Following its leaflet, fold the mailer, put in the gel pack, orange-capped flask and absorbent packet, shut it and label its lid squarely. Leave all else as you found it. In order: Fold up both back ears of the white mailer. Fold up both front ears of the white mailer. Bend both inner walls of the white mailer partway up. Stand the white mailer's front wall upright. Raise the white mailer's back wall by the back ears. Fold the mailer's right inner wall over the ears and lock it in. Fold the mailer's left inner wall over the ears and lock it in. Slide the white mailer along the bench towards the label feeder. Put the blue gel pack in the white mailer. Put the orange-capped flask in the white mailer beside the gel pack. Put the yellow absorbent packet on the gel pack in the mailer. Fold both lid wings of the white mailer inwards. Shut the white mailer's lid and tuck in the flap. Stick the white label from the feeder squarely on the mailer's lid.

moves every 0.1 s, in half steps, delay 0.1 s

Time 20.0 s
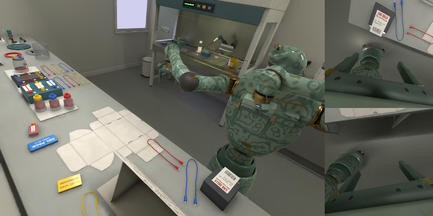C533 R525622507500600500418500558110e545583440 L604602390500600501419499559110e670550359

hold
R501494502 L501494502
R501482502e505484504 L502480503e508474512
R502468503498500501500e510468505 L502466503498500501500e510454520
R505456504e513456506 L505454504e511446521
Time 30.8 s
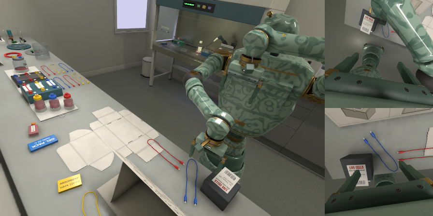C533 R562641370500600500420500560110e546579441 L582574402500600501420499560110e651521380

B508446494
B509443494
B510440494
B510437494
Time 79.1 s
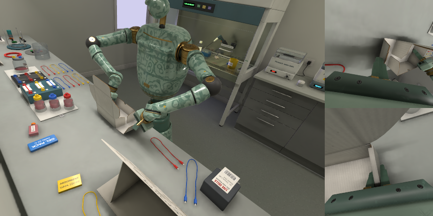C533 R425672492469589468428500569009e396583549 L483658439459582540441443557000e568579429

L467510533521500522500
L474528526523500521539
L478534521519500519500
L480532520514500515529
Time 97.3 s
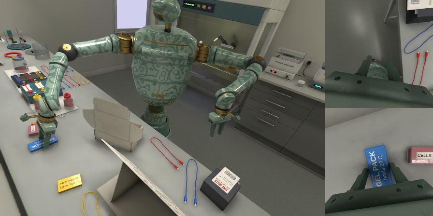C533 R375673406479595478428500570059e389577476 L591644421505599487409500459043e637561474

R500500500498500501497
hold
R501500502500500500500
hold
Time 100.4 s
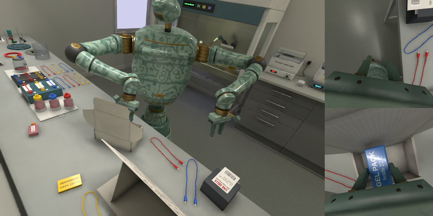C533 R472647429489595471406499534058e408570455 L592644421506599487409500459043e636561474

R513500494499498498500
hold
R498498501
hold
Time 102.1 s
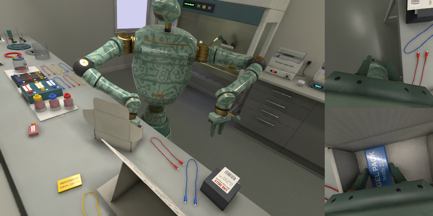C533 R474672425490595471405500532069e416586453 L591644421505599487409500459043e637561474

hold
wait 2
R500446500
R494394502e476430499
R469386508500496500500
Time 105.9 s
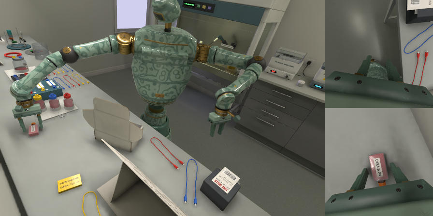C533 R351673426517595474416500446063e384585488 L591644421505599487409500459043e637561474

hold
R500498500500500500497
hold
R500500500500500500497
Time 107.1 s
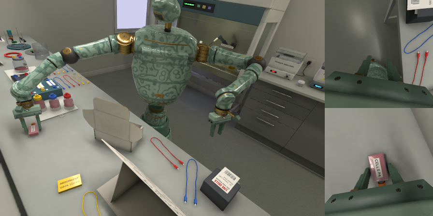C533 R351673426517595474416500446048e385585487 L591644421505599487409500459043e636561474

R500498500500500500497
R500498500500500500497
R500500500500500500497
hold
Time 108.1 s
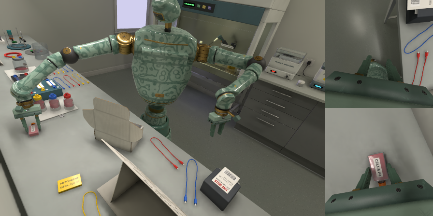C533 R351673426517595474416500446044e385585487 L591644421505599487409500459043e636561474

R516408506500502500500
R545416518500512500500
R577448524500520500500
R598468527500524500500
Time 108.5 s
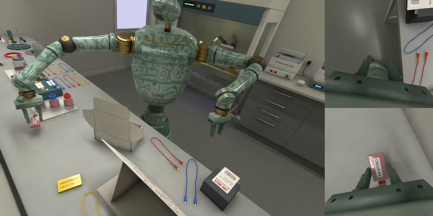C533 R358658428515595474413500451044e379575499 L591644421505599487409500459043e636561474

R608478530499528498500
R612480533499528498500
R614482533499526498500
R614482533499526498500
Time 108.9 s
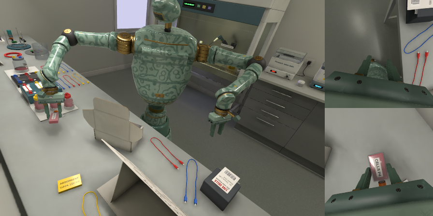C533 R381654435509595471405499469044e376569515 L591644421505599487409500459043e636561474

R613484534500528500500
R612484533500528500500
R612484533501528497500
R613484527501528497500
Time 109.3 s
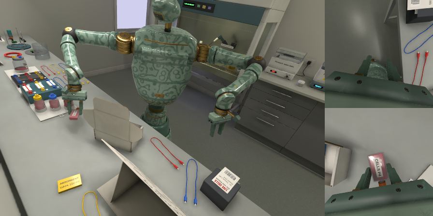C533 R406650442502595469401499489044e376567519 L591644421506599487409500459043e636561474

R613486520499528498500
R613488501499528498500
R611492480499530498500
R605496460500530500500e541542361
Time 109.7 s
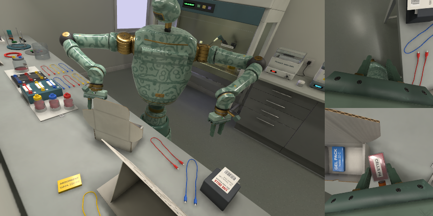C533 R431647444496595469401500510044e377571507 L591644421506599487409500459043e636561474

R598498446502528499500
R582496447501524497500
R565498460499518498500
R536498479499510498500
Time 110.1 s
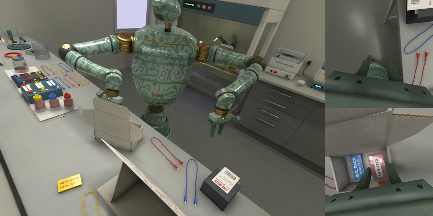C533 R450647434491595471404500529044e388579479 L591644421506599487409500459043e636561474

R512498492
hold
hold
hold
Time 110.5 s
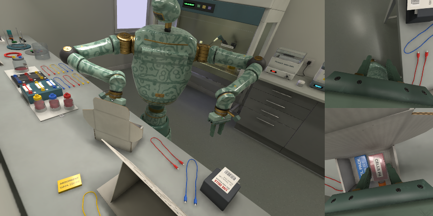C533 R453647432491595471405500532044e392581473 L591644421505599487409500459043e636561474

R500542500
R500586500
R500596500498500501500
R500584500
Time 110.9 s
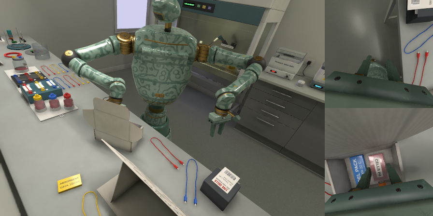C533 R454659432490595471405500532044e393585473 L591644421505599487409500459043e636561474

R499564503500500500500
R499544503500500500512e510514493
R500524500e506506494
R500506500
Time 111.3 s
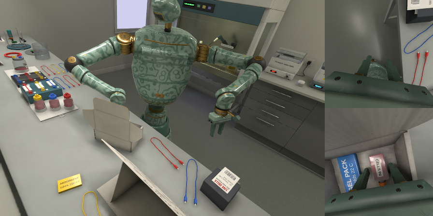C533 R454672432490595471405500532056e396592472 L591644421505599487409500459043e636561474

hold
hold
hold
R500452500
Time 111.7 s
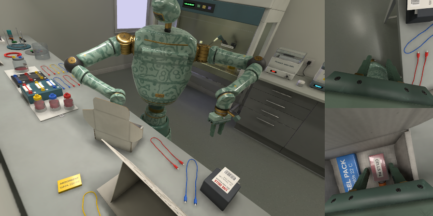C533 R454672432490595471405500532056e396592472 L591644421505599487409500459043e637561474

R498402501
R493386504500502500500
R485388507500506500503
R472390511501520502500
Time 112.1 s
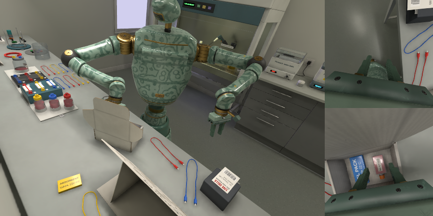C533 R452653432490595470406501533056e392585473 L591644421505599487409500459043e637561474

R459394517501534502504
R449398521500540500500
R442402521500542500503
R432408513502546499500
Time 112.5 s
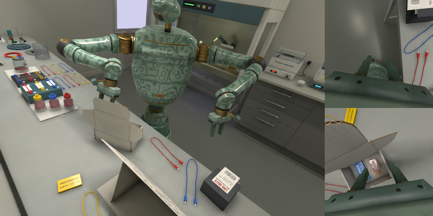C533 R443630436483595474417501555064e387573479 L591644421505599487409500459043e637561474

R426416500502548499503
R417438475501548502500
R409462454501546502503
R409482440501544502500
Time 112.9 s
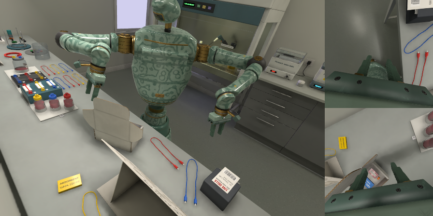C533 R426614433475595482441500580070e382566487 L591644421505599487409500459043e637561474

R410494434500542500500
R411498429498542501500
R417498435499538503500e513492472
R448498460499524503500
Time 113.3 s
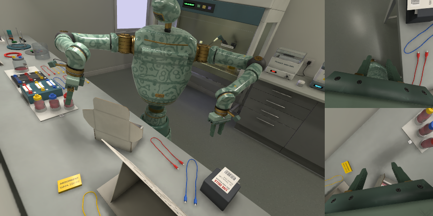C533 R407613418471595491469500595070e383565485 L591644421505599487409500459043e637561474

R481496486498508501503
hold
hold
hold
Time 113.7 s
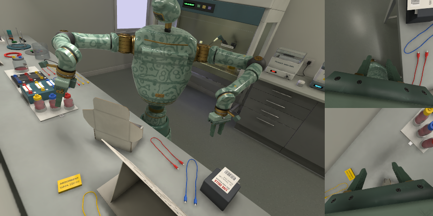C533 R402613415470595493475500597073e384564483 L591644421505599487409500459043e636561474

hold
B501500503
R501500502 B505500511
B511501523
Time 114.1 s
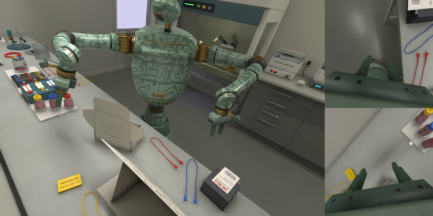C533 R403613414470595492475500597073e385564482 L592644422506599487409500458043e637561474

B517502534
B520503542
B522503547
B523502548
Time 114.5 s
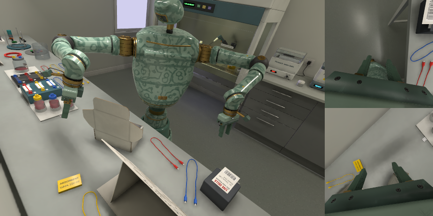C533 R419613394471595489464500593073e391564464 L606644423507599488414500449043e643561480

B521502545
B518502539
B514502531
B509501520
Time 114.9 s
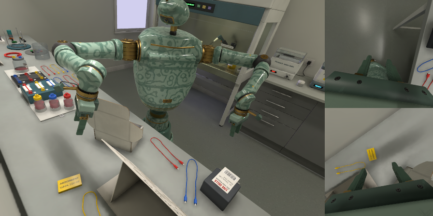C533 R439613374473595486452500588073e404564439 L621644427508599489422500438043e651561489

hold
hold
hold
hold
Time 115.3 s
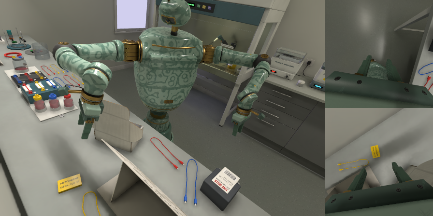C533 R443613372473595485450500587073e408564432 L623644428509599489423500436043e653561491

hold
hold
hold
R483542485
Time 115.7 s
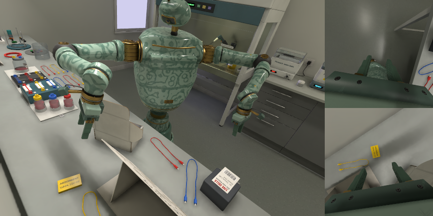C533 R443613371473595485450500587073e408564433 L623644428509599489423500436043e653561491

R468586469
R462604463
R462602463
R463602465
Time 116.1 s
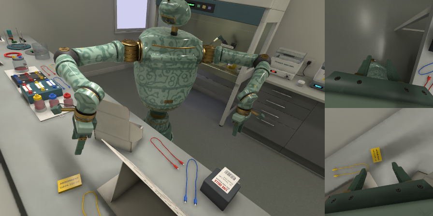C533 R437631365473595485451499587073e408569432 L623644428509599489423500436043e653561491

R464598466
R469582470
R476562477
R488534489
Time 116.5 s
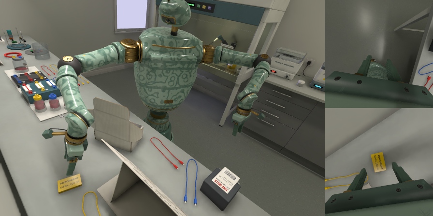C533 R430650358473595485451499587073e412577429 L623644428509599489423500436043e653561491

hold
hold
hold
R500500500500502500500
hold
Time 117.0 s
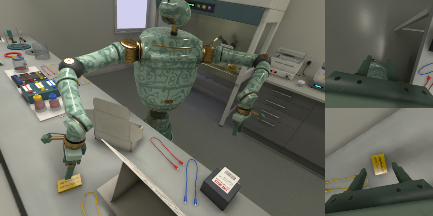C533 R429653357473595485450500587073e413579428 L623644428509599489423500436043e653561491

hold
R498498501
hold
hold
Re501490497
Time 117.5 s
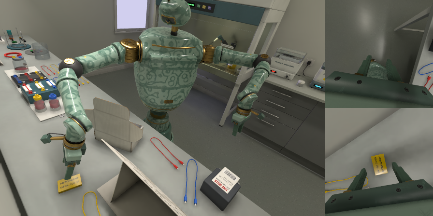C533 R429653357473595485451500587073e413579428 L623644428509599489423500436043e653561491

Re503482493
Re505478492
Re504478495
Re504480495
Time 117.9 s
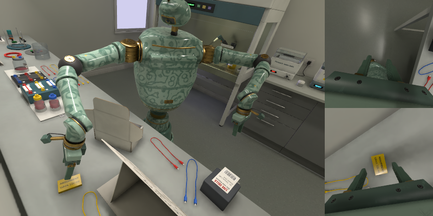C533 R429653357473595485451500587073e414576427 L623644428509599489423500436043e653561491

hold
hold
R501500502
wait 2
R499536498
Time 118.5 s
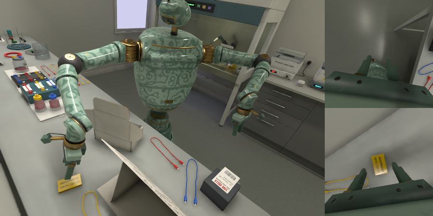C533 R429653357473595485451500587073e414573426 L623644428509599489423500436043e653561491

R501572497500498500500
R501580497
R499570498
R498554501
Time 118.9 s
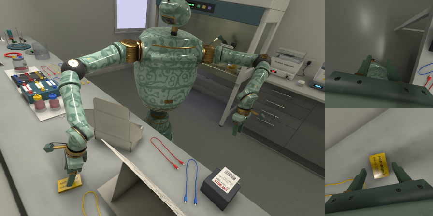C533 R429665356473595485450499587073e418579424 L623644428509599489423500436043e653561491

R498538501
R500518500
R500504500
hold
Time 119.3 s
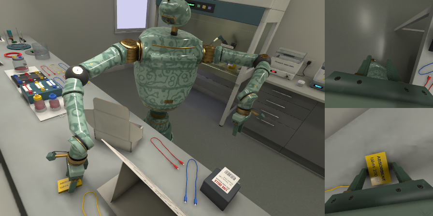C533 R429674356473595485450500587073e421583422 L623644428509599489423500436043e653561491

R501498502500500500497
hold
R498498501500500500497
hold
